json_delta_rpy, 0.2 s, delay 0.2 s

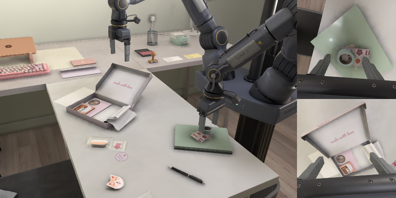R 515 -340 235, 0 0 -100, 0 100 0, 110. L 389 103 59, 0 0 -100, 99 12 0, 75. Camera 1100 658 628, -53 -70 -47, -81 59 3

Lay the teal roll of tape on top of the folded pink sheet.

{"left": {"position": {"x": 0.0, "y": -0.2, "z": 31.0}, "grip": 1.00}}
